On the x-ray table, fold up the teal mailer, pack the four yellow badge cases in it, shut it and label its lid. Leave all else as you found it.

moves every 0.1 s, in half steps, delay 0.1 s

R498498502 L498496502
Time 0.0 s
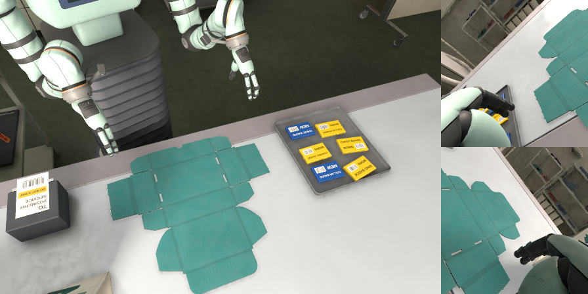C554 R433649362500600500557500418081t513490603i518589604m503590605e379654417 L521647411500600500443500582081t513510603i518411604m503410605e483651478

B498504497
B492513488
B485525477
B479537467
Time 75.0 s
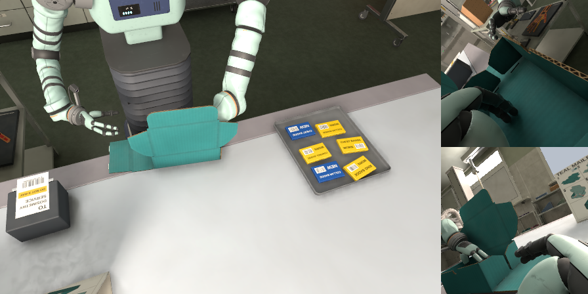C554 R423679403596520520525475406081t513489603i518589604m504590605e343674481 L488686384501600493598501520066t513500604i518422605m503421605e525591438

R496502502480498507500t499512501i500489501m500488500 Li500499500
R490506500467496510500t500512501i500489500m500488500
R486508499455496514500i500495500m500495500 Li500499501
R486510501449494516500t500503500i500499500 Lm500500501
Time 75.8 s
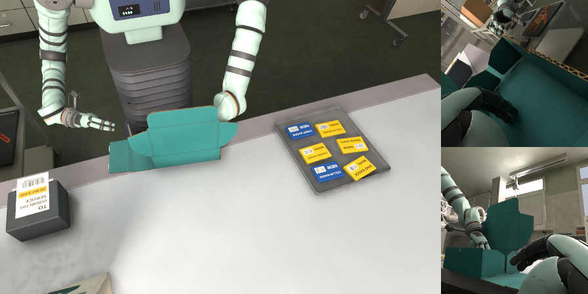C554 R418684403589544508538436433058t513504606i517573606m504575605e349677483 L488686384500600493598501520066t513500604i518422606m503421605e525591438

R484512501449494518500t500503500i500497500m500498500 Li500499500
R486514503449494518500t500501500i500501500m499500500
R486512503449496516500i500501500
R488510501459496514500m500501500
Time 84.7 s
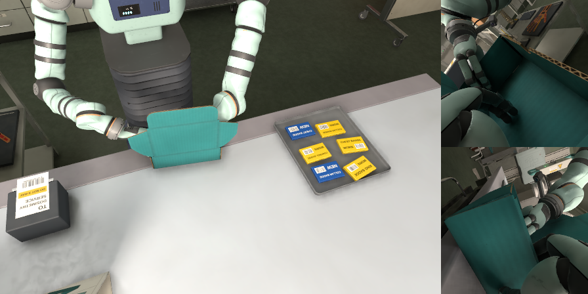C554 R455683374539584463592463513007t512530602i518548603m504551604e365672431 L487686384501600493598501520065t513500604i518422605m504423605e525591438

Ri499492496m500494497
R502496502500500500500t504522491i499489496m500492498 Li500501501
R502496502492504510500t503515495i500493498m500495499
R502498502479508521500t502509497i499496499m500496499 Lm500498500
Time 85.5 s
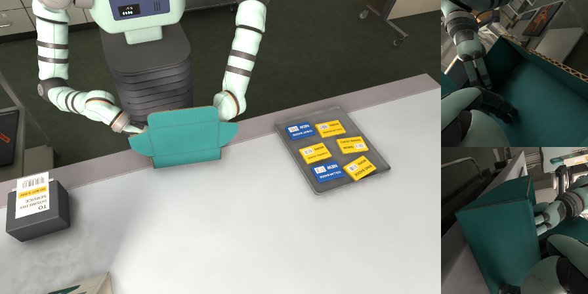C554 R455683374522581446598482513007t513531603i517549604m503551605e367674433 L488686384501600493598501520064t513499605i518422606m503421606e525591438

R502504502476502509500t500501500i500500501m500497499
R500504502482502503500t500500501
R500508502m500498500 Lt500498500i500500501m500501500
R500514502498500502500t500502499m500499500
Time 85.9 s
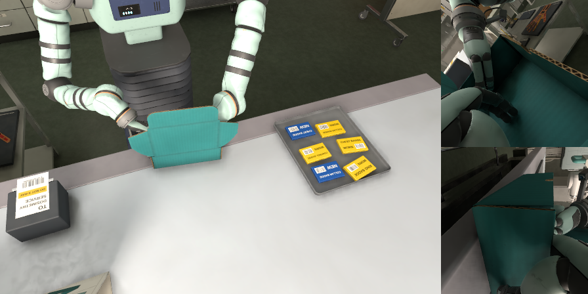C554 R455684374514571431599493513008t513529604i517550605m503551604e369676436 L488686384501600493598500520064t513499605i518422605m503421605e524591438

R498518502t500503499i500498500m500498500 Lt500499500
R498520500t500504499
R498522500 Li501500500
R498522498t501504499i500498499m500498500
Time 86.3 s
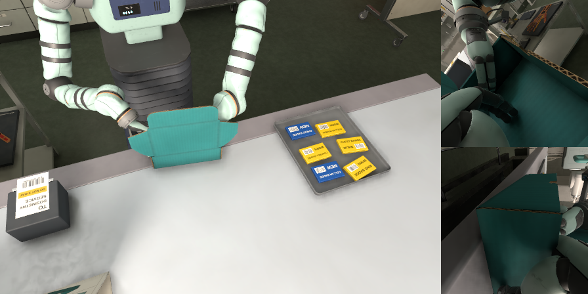C554 R456685375513572432599493512008t512529604i517549605m503550605e369676436 L488686384501600493598501521064t512498605i517422606m503422605e524591438

Rt501505499m500497500 Lt501500500
hold
hold
R498508496t501503499m500499499 Lt501501500i501499500
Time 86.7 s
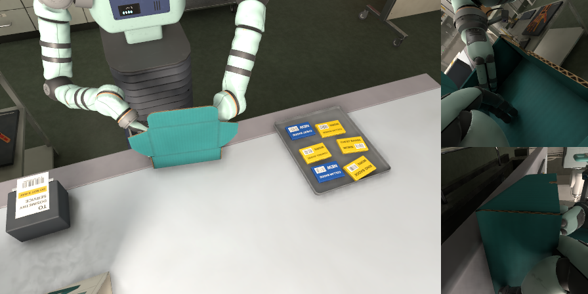C554 R456685375513574433599493512007t511529604i517548604m503549606e369676436 L488686384501600493598501521064t512498604i517422606m503422605e524591438

R498498498t500501500i500499500m500500499
R498492498t500499500i500501500m500501500
R498486498t500498500i500502500m500502500 Lt501501500i501499500
R498468504496496496500t500497500i500503500m500502500
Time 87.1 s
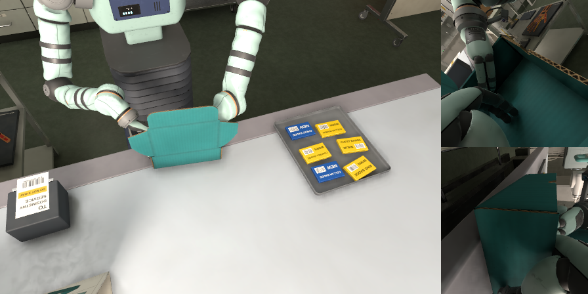C554 R456684375513572432599494512009t511529604i517549605m503550606e369676436 L488686384501600493598501520064t513499604i518422606m503422605e524591438

R497448512502494492500t500497500i500503500m500503500e495492488
R497434514506492492500t500493500i500507500m500508500e497488478
R495428514508492490500t501491500i500510501m500510500 Lt500501500
R492444508521502483500t501492500
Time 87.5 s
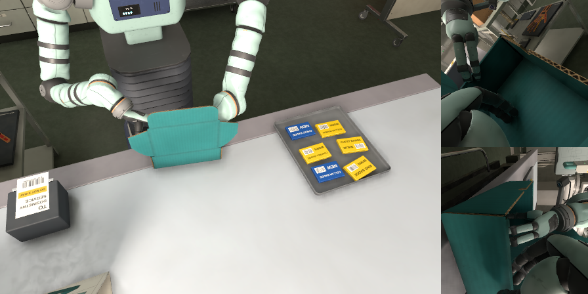C554 R455673377520573435598489517019t511524604i517555605m503556606e368674433 L488686384501600493598501520064t513499604i518423606m503422605e525591438

R486466499533512478500 Lt500502500i501498499
R482480495539518474500
R480490491541522470500
R480494489543524470500 Li500498500
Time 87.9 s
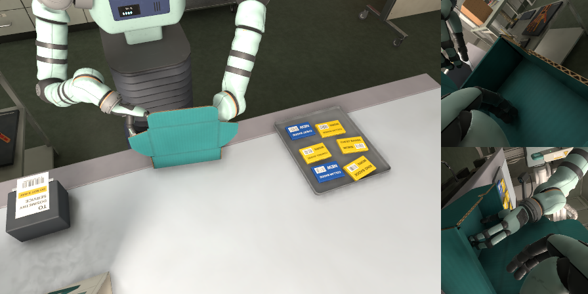C554 R452666377528583452595468502032t512517604i517561606m503562605e367673431 L487686384501600493598500520065t513500604i518422605m503422605e524591438

R480494491545524470500e503512520 Lm500499500
R480494491545524470500e505512522
R480494491543524470500e503510520
R478496491543524470500e501510520
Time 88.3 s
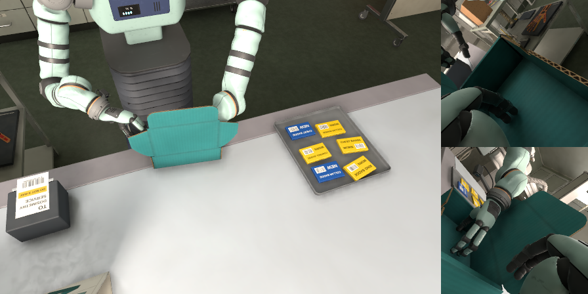C554 R448665376542587476583452471032t512517604i517561606m503562605e366675435 L487686384501600493598500520065t513499604i518421605m503422605e524591438

R478496491545524470500e501510520 Li499500500
R478496491545524470500e503510520 Lm501499501
R478496491543524470500e505510522 Li499500501
R480496491543524470500e505510522
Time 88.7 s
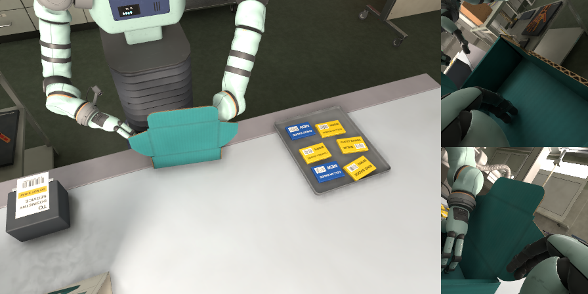C554 R443664374560580496563450440032t512517604i517561606m503562605e366677440 L487686384501600493598500520065t513499604i518421605m503422605e524591438

R480498493543524470500e507510522
R478498493543524470500e507510522
R478498493545522470500e509510522 Li499501500
R480498493545522470500
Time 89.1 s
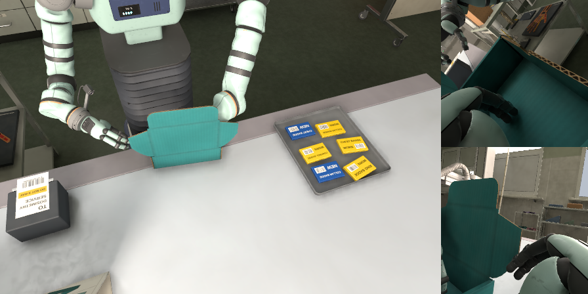C554 R439663373577563509539464415032t512517604i517561606m503562605e367679445 L487686384500600493598501520065t513499604i518421606m504422606e525591438

R480498493543524470500
R480496493543524470500 Lt500501500i500501499
R484496491541522472500
R495494470531516481500
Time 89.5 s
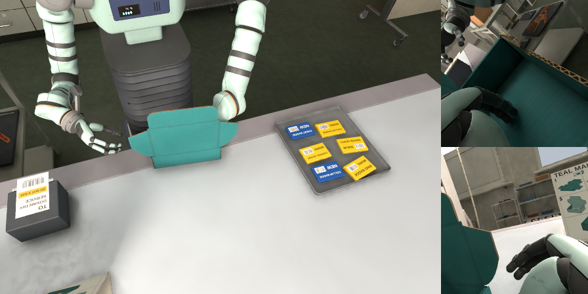C554 R435662371591539511517489402032t512517604i517561606m503562605e369681450 L487686384501600493598501520065t513500604i517422605m504422605e525591438

R509488446519510489500e526492459
R515486443e528488451
R516488455 Lm500498500
R509492474500502500500
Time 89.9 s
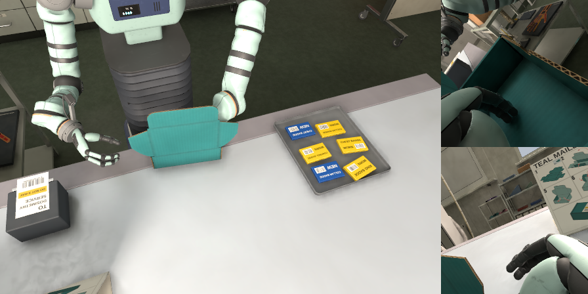C554 R436660360595530510510500401032t512517604i517561606m503562605e373680444 L487686384501600493598501520065t513500604i518422605m504422605e525591438

hold
hold
R502498502
Li500499501
hold
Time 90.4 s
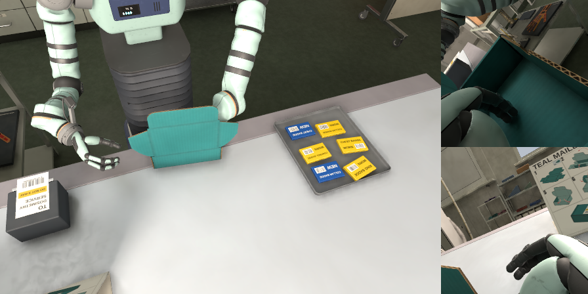C554 R437660358595530509509500400032t512517604i517561606m503562605e374679441 L487686384501600493598500521065t513500604i517422605m504422605e524591438

hold
R502500500 Li501499500
Lm500501500
hold
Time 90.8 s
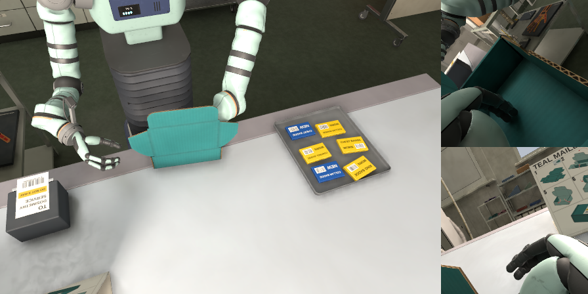C554 R437660358595530509509500400032t512517604i517561606m503562605e374679441 L487686384501600493598501520066t513499605i517422606m504420605e525591438

hold
R512498493
R527498481
R541498476498500502500e510486468
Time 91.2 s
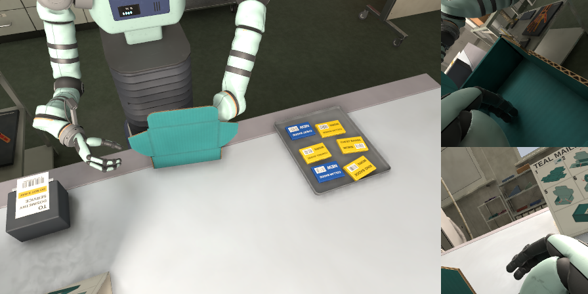C554 R439660357595530509510500400032t512517604i517561606m503562605e375679441 L487686384501600493598501521065t513499605i518422606m504421605e525591438

R547498482e507486470
R536498506
R522496533 Lm500501500
R510496547e489512527 Lt499501500
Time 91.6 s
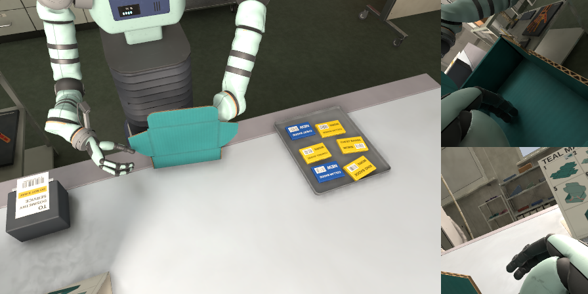C554 R447660355595531509510499400032t512517604i517561606m503562605e377677437 L487686384501600493598501521065t513499605i518422606m504421605e525591438

R508498552e473510527
R514498551t501498500e485510527
R524498545e495508522 Li501498500
R538498534e502502506
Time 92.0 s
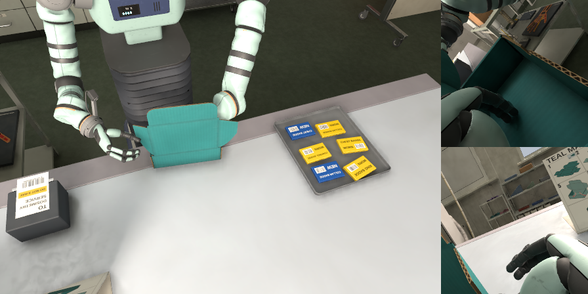C554 R450660366595531508509499400029t512520604i517561606m503562605e374680443 L487686384501600493598501520065t513500605i518423606m504422605e525591438

R547498522t502495501e514500497
R548498506t502495501e519496485
R544498496t502499501i500496500m501497500e513492477 Li500498499
R528498495t501504501i500494500m501494500e507492480
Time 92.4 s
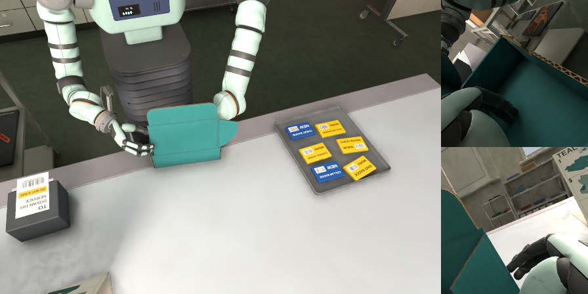C554 R459660369595531509510499400032t512517604i517561606m503562605e376680443 L487686384501600493598501521065t513499605i518422606m504422605e525591438

R510498496t500505500i500494500
R502498496t500500499i500493500m500494500 Li500498500
R502498496t500498500i500493500m500494500
R504498496t500499500i500499500m500494500
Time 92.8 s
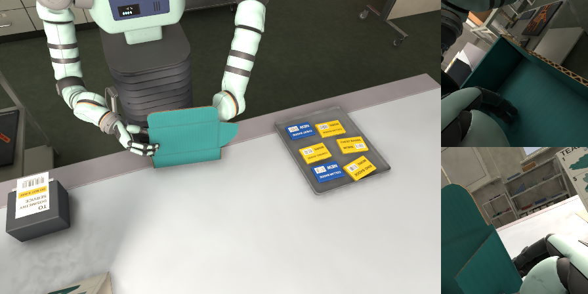C554 R461660368595531509510500400024t513518605i517554606m504555606e377679441 L487686384501600493598500521066t513500605i518421605m504422605e524591438

R504498496m500494500
R504498496t500507499i500494498m500498499
R504500496t501510498i500491498
R504500498t501511498m500499499 Li500500501m500499501
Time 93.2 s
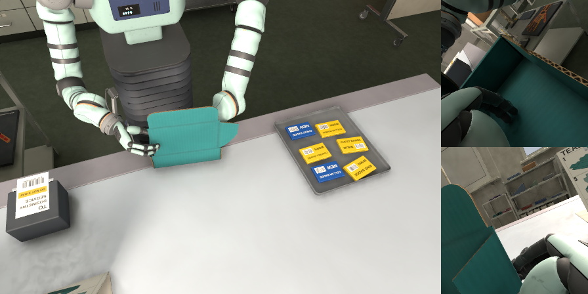C554 R462660367595531509510499400021t513517605i517551605m504551606e377678440 L487686384501600493598500521066t513500605i518421605m504422605e524591438

R504498498m500498499
R504498496t501508498i500494498m500498499 Li500501500
R504498496t501508498i500493498m500497499
R504498496t501509498 Lt500497500m500501500
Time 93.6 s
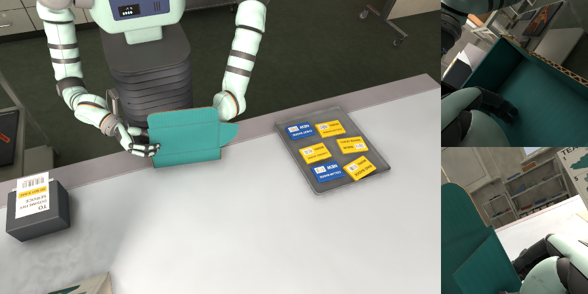C554 R462660367595531509510499400013t513523604i518547605m504549604e378678439 L487686384501600493598501520066t513500605i518421606m504422605e525591438

Rt501510498i499494498 Lt500494501i500502501m500502500
Rt501511498i499493498m500498500
Rt501511497i499493497m500497499 Lt500495500i500502500m500501500
R502498500t501511497i500491497m500497499 Lt500495500m500501500
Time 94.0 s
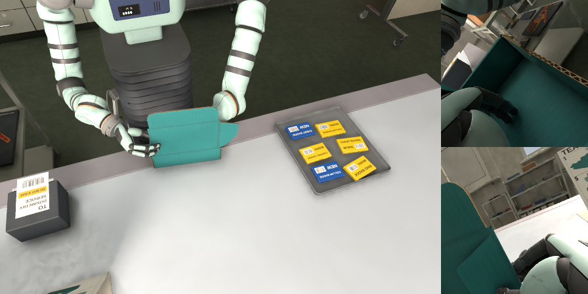C554 R463660366595531509510499400006t513527603i517544604m504546604e378678439 L487686384501600493598501520065t513499605i518421606m504423605e525591438

Rt501511497i500491497m500497499 Lt500494500i500503500
Rt500511497i500491497m500497500 Lt500495500
Rt500510497i499492497 Lt500496500i500502500
Rt501513496i499490496m500497499 Lt500497500
Rt501515494i498489495m500497498 Lt500498500m500499500
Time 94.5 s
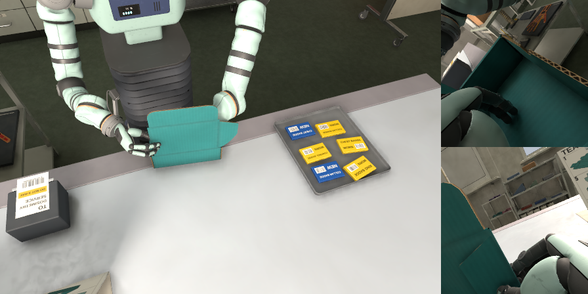C554 R463660366595531509509500400002t513529603i518542604m504543604e378678439 L487686384501600493598501520065t513499604i518421605m504423605e525591438

Rt501518494i498487495m500495498
Rt501519493i498486494m500494498
Rt502520492i500485493 Lt500498501
Rt502522491i498484492m501493497 Lt500499501
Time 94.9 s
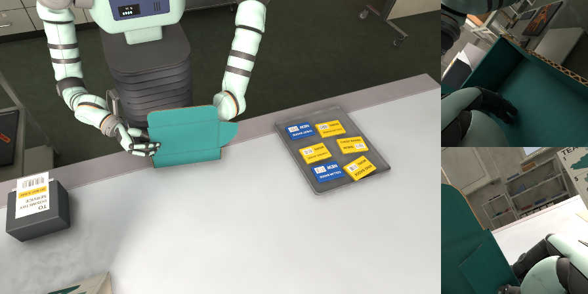C554 R462660366595531509509499400000t513529604i518541605m503542604e378678439 L487686384501600493598501520065t513500604i518421605m504423605e525591438

Rt502523490i497484492m501493496
Rt502524490i497483492
Rt502525489i497483491m500492496
Rt503526488i497482490 Lt500499500
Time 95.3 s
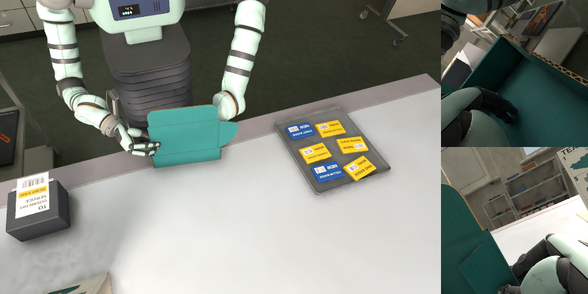C554 R462660366595531509509500400000t513529604i518540605m504542604e378678439 L487686384501600493598500520065t513500605i518421605m504423605e524591438

Rt503527487m500492495 Lt500498500
hold
Rt503529486i497481489m500491494
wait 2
R502498502t501516494i499490495m499495497 Lt500499500
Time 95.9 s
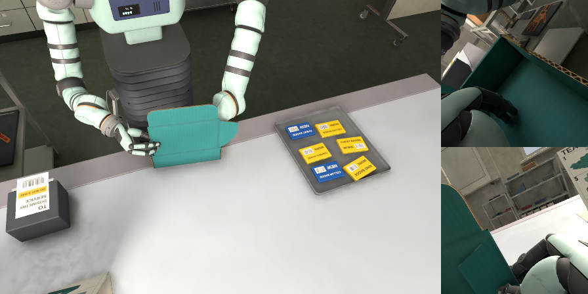C554 R462660366595531509509500400000t513529604i518540605m506541604e378678439 L487686384501600493598500520065t513500604i518421605m504423605e524591438

R502498504t500501500i501500500m498500500
R500498506t500499500i500501500m499501500
R500496508t500499500i498502500m499502500
R500498508t500498500i499502500m500502500
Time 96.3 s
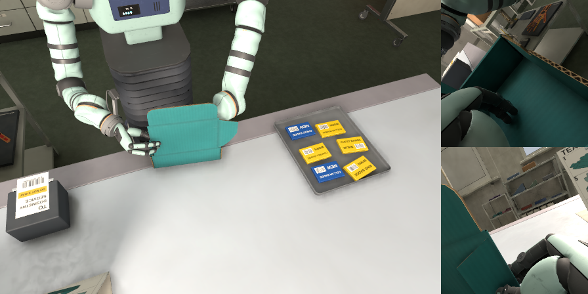C554 R462660366595531509509500400003t513527604i520542605m505543604e378678439 L487686384501600493598500520065t513500604i518421605m504423605e524591438

R498498508t500498499i500501499m500502499
R498498508t500493500i500512499m500510500
R496498508t500486500i500517499m499516500
R488498509t500486500i500519498m499517499
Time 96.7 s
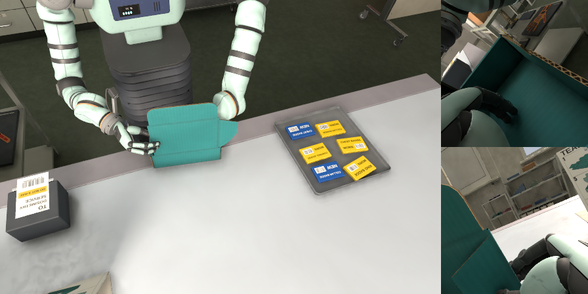C554 R462660368595531509510499400013t512523604i519548605m505549605e377679440 L487686384501600493598500520065t513500604i518421605m504423605e524591438

R476498509t500489500i499510500m499508500 L502506502
R454498500t500497500i499502500m499501500 L502490502e508500504
R436498489500498502500t500498500i499502501m499503501 L502468502e512484509
R436496489492492506500t500494500i499508500m500509500 L500434502t500501500e513462515
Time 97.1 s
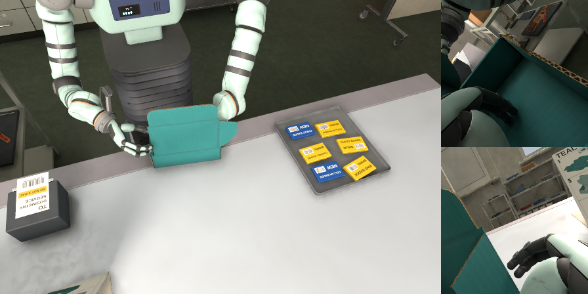C554 R455660369595531509509500400041t512510604i518564605m504563605e372679442 L488686384501600493598500520065t513499604i518422605m504422605e525591438

R446498493483484511500t500488500i500513500m500514500 L502414506t500497500i500504500m500503500e513448521
R466496506475474517500t500490500i500512500m500512500 L525420513t500495500i500506500m500505500e525454529
R485498517469466523500t500495500e458466464 L555438521i500506500m500505500e542470536
R495500520465462526500t501500500e468470462 L583460530t500495500m500505500e562490545
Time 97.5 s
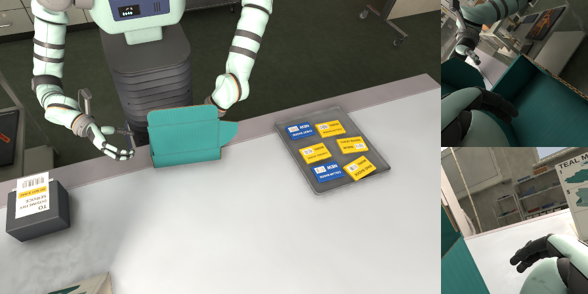C554 R443660368589543517525487404064t512500604i518577605m503576605e355672436 L492669385501600493598500520058t513496604i518427605m504426605e532578446

R495500520465462526500e474470463 L604478535t500496500i500503500m500501500e574508554
R495498522465462526500t500501500e480468465 L612482537t500498500i500501500m500502500e569512557
R493500524465462526500e486470467 L608482539t500497500i500502500e561516557
R493498524463460526500 L597484533504496504500t500495500i500504500m500503500e550516546
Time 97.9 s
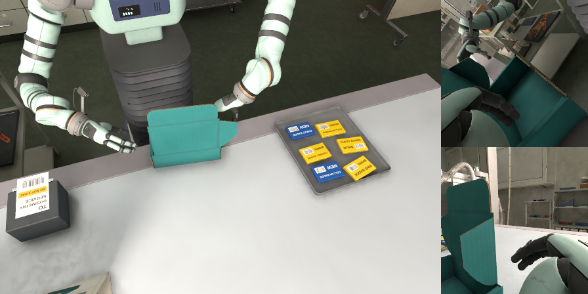C554 R442662372573563525552473419065t513500604i518578605m503578605e351667431 L511664391500600493598501520051t513492604i518430605m504428605e545579456

R493500524465460526500 L579486522508488510500i500505500m500504500
R493500524465462526500 L546492502513476521500t500495500i500505500m500505500
R493500524465462526500 L517496485519466531500t500496500i500505500m500505500
R493502524465462526500 L505496478522460537500t500496500i500504500m500505500
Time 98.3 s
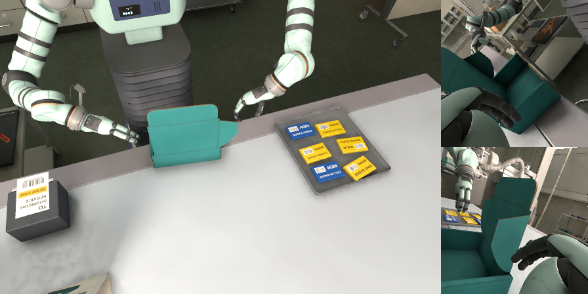C554 R440663377551583523578467447065t513501604i518578605m503578605e348660424 L527662396492600498595508530042t513488604i518434605m504432605e553583463

R493502526465462526500 L503496478522458537500t500499500i500501500m500501500
R493500526465462526500 L503498480522458537500t500495500i500503500m500501500
R493500528465462526500 L503498482520458537500t500499500i500501500m500502500
R493502528465462526500 L505498482520458537500t500498500i500502500m500501500
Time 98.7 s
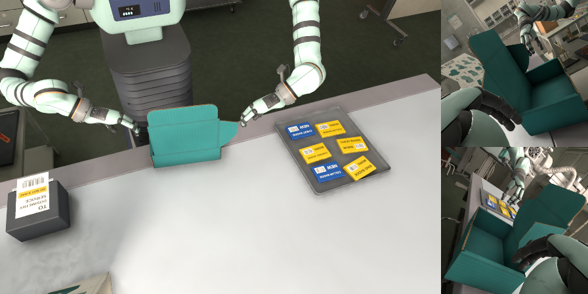C554 R438664382527596510595475481065t513501604i518578605m503578605e347654418 L528661391463593508576525560035t513484605i518438605m504436605e554591462

R495502526465464524500e509482480 L503498482520460537500i500499500m500502500
R507502524471468521500e521490479 L503500482520460537500
R523502521477474519500e533492474 L503500482522458537500i500499500
R553502513485484511500e556500469 L503498482522458537500
